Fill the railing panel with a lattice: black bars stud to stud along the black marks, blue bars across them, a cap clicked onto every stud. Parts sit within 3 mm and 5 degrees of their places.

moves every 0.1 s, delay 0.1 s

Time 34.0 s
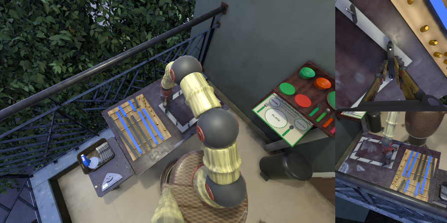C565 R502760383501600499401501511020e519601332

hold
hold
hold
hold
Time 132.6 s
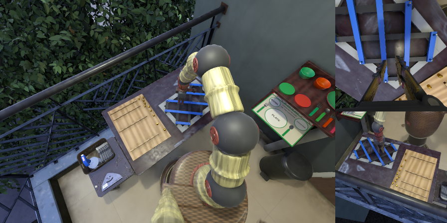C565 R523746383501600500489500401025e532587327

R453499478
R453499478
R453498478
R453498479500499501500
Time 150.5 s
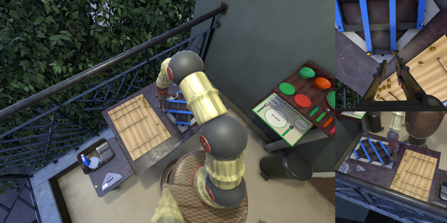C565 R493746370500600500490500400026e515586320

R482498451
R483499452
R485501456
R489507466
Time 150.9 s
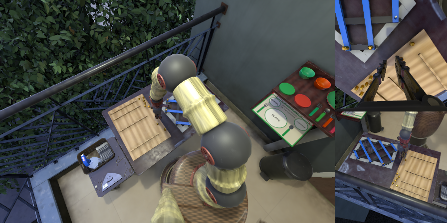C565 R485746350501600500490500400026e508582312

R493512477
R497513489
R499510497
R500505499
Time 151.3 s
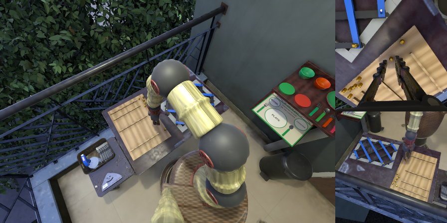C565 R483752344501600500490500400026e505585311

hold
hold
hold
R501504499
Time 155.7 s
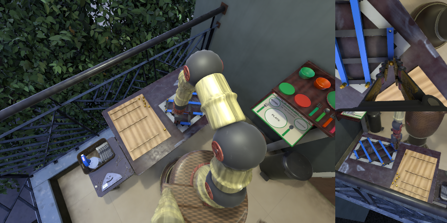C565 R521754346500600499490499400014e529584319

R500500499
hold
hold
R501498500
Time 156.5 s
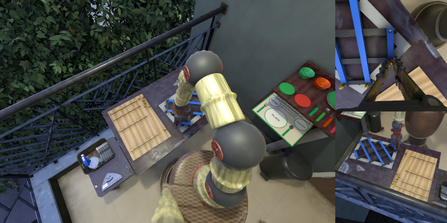C565 R521755346500600499490499400014e529585319

R501509500
R501509500
R500509500
hold
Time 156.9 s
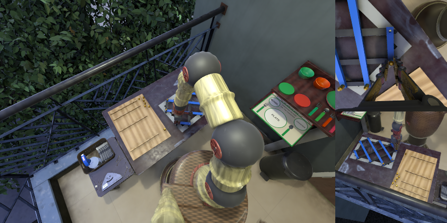C565 R521756347500600499490499400014e528586322

R500504500
R500500499
R500498499
R500497500
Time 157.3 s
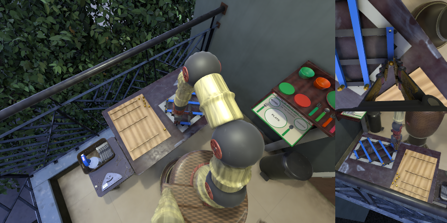C565 R521756346500600499490499400014e528586320

R500496500
hold
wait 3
R500496500501500500510
R500496500501500500509e499499507
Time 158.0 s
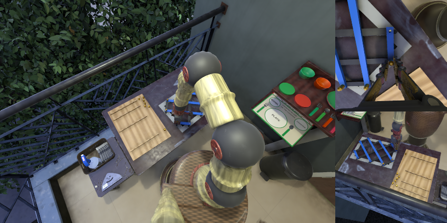C565 R521756345500600499490499400014e528585319

hold
hold
hold
hold
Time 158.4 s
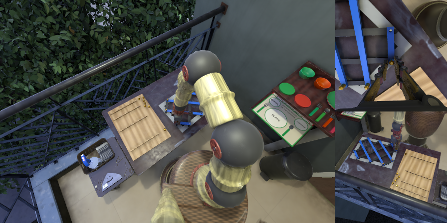C565 R521755346500600500490500400023e528585320

hold
hold
hold
R501493498
R499487498
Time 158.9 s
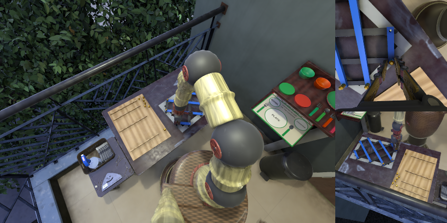C565 R521755345500600500490500400023e528584320

R492479494
R483475489500500500503
R472480482
R464490478
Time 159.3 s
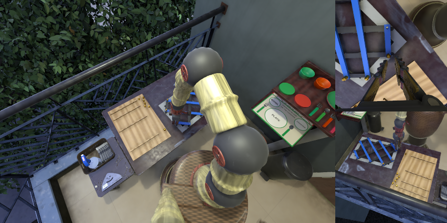C565 R513746342500600501490501400023e524577313

R462498476
R465503479499500501500
R475508484
R485512490
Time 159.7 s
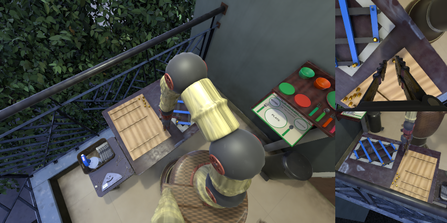C565 R500747333501600500490500400026e513577309

R494512495
R499509498
R501505499
hold
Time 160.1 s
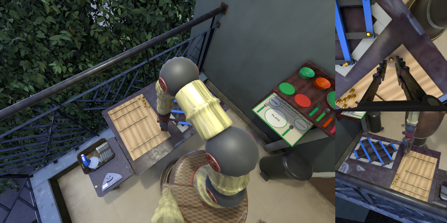C565 R498752332500600499490500401026e511581310

hold
hold
R501504499
R502511498
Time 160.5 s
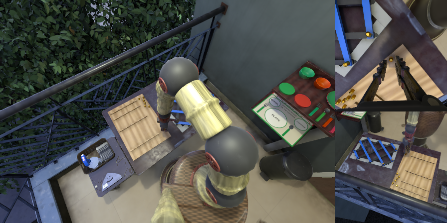C565 R498753332500600500490500401026e511582310

R502516498
R502517499500500500490
R501512499
hold
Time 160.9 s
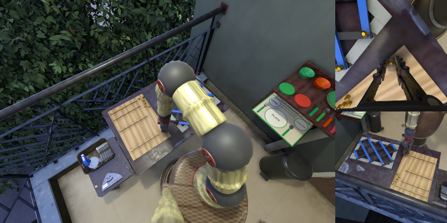C565 R498760331500600499490499401026e509588313

R500499500
hold
R500499499500500500475
hold
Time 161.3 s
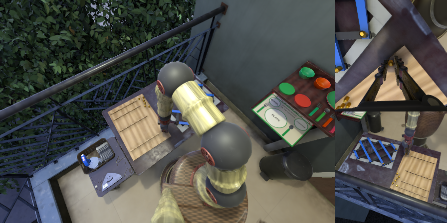C565 R498761332500600499490499401015e509589313

R501498499
hold
hold
hold
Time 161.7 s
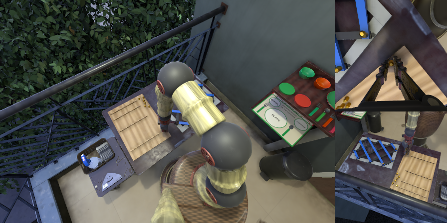C565 R498761332500600499490499401014e509589313

hold
hold
R500492500
R501484500
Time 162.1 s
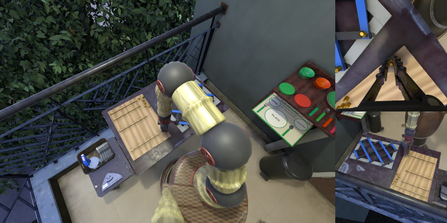C565 R498760332500600499490499401014e509588313

R505471500
R513463501
R528469506
R543483510
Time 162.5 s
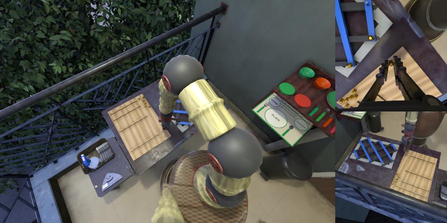C565 R504747334500600500490500400014e517577310

R551493512
R553497512
R554499512
R553499512
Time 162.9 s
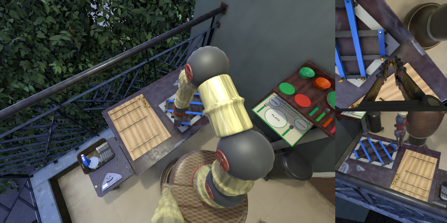C565 R525746339499600499490499401014e533575313

R549501510
R542504509
R530508506e519510513
R517511503e510513513
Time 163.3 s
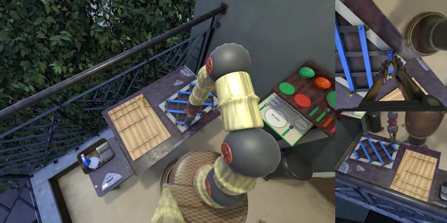C565 R542748343499600499490499401014e545577317

R507511500e503513510
R502509499e500510507
R501503500e500507505
Re500504503
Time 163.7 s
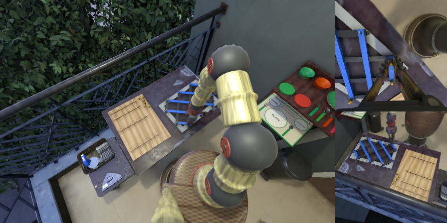C565 R544752343500600499490499400014e546580320

hold
R501499499
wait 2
R501500499
R501503498
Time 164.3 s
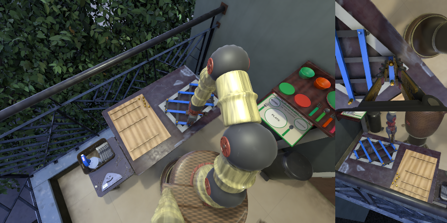C565 R544752343500600499490499401014e546581320

R501504498
R501504499
R501504499
R501505499
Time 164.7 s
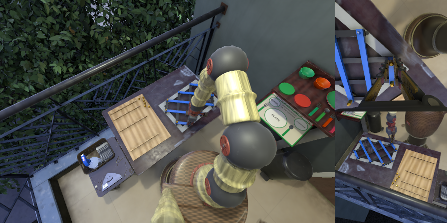C565 R544753344500600499490499401014e546582322

R501506499
hold
hold
R502503499
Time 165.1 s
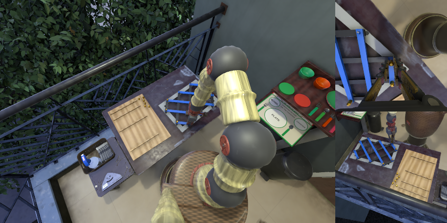C565 R544753344500600499490499401014e546582322

R502500498
R502499498
R502497498
hold
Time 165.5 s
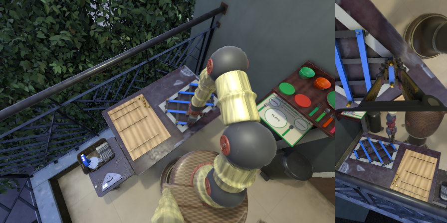C565 R545754343500600499490499401014e546582321

hold
R502498499
hold
R502500499
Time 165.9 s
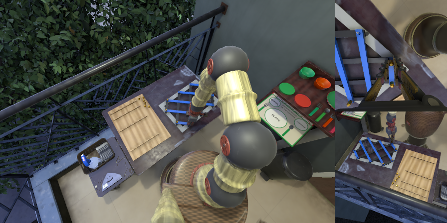C565 R545754343500600499490499401014e547582321

R502501499
hold
hold
hold
R502504499
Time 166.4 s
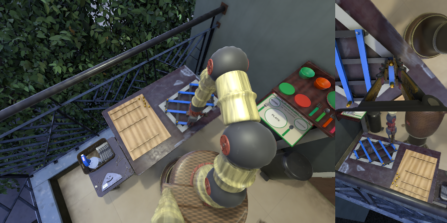C565 R545754343500600499490499401014e547583321

R502508499
R502510499
R502509499
R502510499
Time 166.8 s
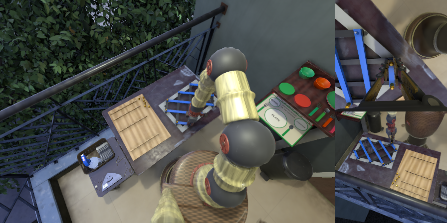C565 R545756344499600499490499401014e547585323

R502509499
R502505499
R502501498
R502499498
